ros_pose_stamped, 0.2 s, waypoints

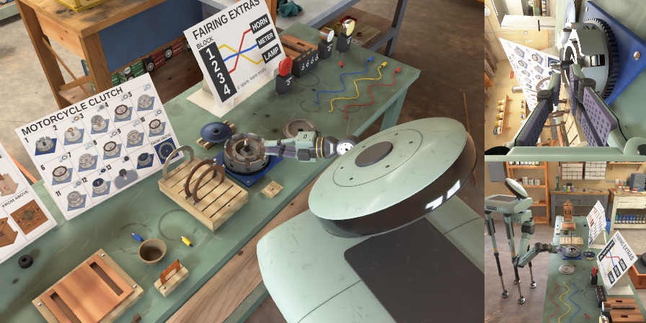R 686 -150 908, 70 66 -26, -19 -18 -97, 12. Base. Camera -126 379 1837, 62 -32 -72, -47 -88 -1
pose: {position: {x: 0.6864, y: -0.1501, z: 0.9077}, orientation: {x: -0.730, y: 0.313, z: -0.240, w: 0.558}}
gripper: {position: 0.0120}
base: {forward: 0.0000, left: 0.0000, turn_left: 0.000}

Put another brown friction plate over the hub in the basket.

pose: {position: {x: 0.6793, y: -0.1485, z: 0.9337}, orientation: {x: -0.760, y: 0.332, z: -0.221, w: 0.513}}
gripper: {position: 0.0170}
